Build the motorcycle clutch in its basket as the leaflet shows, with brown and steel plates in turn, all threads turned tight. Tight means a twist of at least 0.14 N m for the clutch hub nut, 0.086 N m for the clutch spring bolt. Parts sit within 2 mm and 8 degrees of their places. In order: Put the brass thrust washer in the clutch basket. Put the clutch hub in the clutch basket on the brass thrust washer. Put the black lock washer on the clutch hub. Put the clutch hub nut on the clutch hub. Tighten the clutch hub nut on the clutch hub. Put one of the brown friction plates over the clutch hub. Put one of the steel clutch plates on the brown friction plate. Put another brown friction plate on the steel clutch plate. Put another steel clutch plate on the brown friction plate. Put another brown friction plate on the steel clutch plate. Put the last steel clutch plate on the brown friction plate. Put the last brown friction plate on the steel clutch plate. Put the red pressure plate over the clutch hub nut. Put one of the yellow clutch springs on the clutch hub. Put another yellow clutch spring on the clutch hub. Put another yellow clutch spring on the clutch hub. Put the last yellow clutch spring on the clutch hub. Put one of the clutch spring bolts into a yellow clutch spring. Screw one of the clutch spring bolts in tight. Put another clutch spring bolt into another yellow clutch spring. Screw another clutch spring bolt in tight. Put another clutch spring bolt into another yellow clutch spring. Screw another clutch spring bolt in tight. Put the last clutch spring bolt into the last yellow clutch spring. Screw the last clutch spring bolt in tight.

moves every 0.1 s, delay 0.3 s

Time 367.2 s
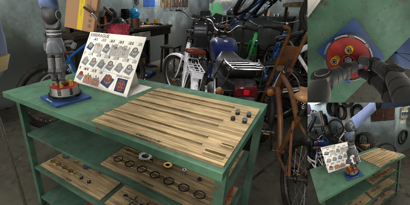C522 R397573504500600500496500400000t500488676i515508675m485509676e483437461

R500507498500552500500e505525499
R500507498500551499500t500503500i500499500m500500501
R500508498500552499500t500505499i500498499
R499508498500552500500t500507498i500497498
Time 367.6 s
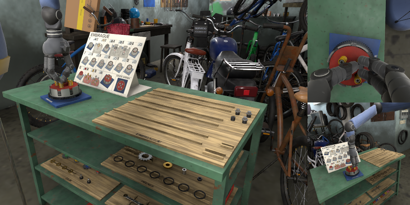C522 R398573504499600500428499431000t500488676i515507676m485509676e488447460

R499508498499552500500t500509497i500497497m500499501e503524497
R499507498499552500500t500511496i500496497m500498502e501520498
R498507498499552500500t500513495i500495496m500497502
R499507498500552500500
